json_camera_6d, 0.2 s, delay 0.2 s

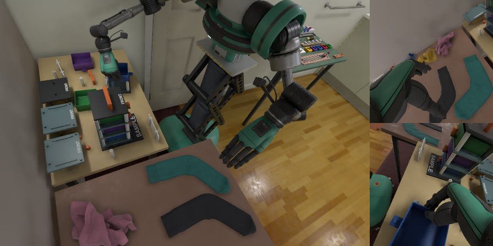R -334 -231 969, 3 40 92, 19 90 -40, 0, tips 16 38 124, 24 50 126, 7 51 125, -10 43 56, -22 41 51. L 160 79 593, -18 58 80, 78 -41 47, 96, tips 15 12 123, 21 -106 124, 4 -106 126, -13 -107 122, -28 -104 102. Base. Camera 1599, 18 -57 -80
{"right": {"position": [-0.334, -0.231, 0.969], "rotation": [0.982, -0.184, 0.046, 0.187, 0.897, -0.400], "gripper": 0.000, "thumb": [0.016, 0.038, 0.124], "index": [0.024, 0.050, 0.126], "middle": [0.007, 0.051, 0.125], "ring": [-0.010, 0.043, 0.056], "little": [-0.022, 0.041, 0.051]}, "left": {"position": [0.160, 0.079, 0.593], "rotation": [-0.596, -0.709, 0.377, 0.783, -0.408, 0.470], "gripper": 0.096, "thumb": [0.015, 0.012, 0.123], "index": [0.021, -0.106, 0.124], "middle": [0.004, -0.106, 0.126], "ring": [-0.013, -0.107, 0.122], "little": [-0.028, -0.104, 0.102]}, "base": [0.000, 0.000, 0.000]}

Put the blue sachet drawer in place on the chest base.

{"right": {"position": [-0.342, -0.211, 0.997], "rotation": [0.982, -0.184, 0.047, 0.187, 0.897, -0.399], "gripper": 0.000, "thumb": [0.020, 0.056, 0.117], "index": [0.022, 0.043, 0.122], "middle": [0.006, 0.042, 0.121], "ring": [-0.010, 0.043, 0.056], "little": [-0.021, 0.041, 0.051]}, "left": {"position": [0.160, 0.079, 0.593], "rotation": [-0.596, -0.709, 0.377, 0.783, -0.408, 0.470], "gripper": 0.096, "thumb": [0.015, 0.012, 0.123], "index": [0.021, -0.106, 0.124], "middle": [0.004, -0.106, 0.126], "ring": [-0.013, -0.107, 0.122], "little": [-0.028, -0.104, 0.102]}, "base": [0.000, 0.000, 0.000]}
